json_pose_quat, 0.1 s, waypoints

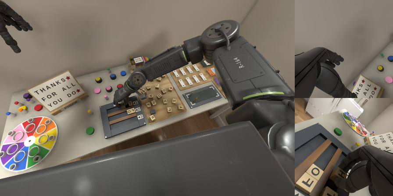R 395 57 44, -4 7 -100, -12 99 7, 16, tips 13 27 104, 20 55 105, 6 55 105, -8 36 47, -18 35 43. L 482 261 393, 0 0 -100, -100 0 0, 81, tips 13 10 103, 18 -89 104, 3 -90 105, -11 -90 102, -24 -88 86. Base. Head -13 61. Camera 117 -13 587, 47 -10 -88, -22 -98 0
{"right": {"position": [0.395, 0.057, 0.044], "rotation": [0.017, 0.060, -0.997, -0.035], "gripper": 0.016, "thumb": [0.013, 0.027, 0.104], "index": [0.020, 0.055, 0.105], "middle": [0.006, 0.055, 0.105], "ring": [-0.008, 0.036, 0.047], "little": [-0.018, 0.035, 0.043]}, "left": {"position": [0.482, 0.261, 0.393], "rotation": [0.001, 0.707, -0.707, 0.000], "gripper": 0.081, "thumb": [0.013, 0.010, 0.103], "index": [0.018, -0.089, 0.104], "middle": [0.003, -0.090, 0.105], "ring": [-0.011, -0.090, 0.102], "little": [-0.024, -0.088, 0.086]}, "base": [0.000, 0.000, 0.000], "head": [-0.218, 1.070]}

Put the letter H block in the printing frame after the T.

{"right": {"position": [0.395, 0.057, 0.034], "gripper": 0.001, "thumb": [0.013, 0.037, 0.101], "index": [0.019, 0.050, 0.104], "middle": [0.005, 0.050, 0.103], "ring": [-0.008, 0.035, 0.048], "little": [-0.018, 0.034, 0.044]}, "left": {"position": [0.482, 0.260, 0.393], "rotation": [0.000, 0.707, -0.707, 0.000]}, "head": [-0.206, 1.061]}
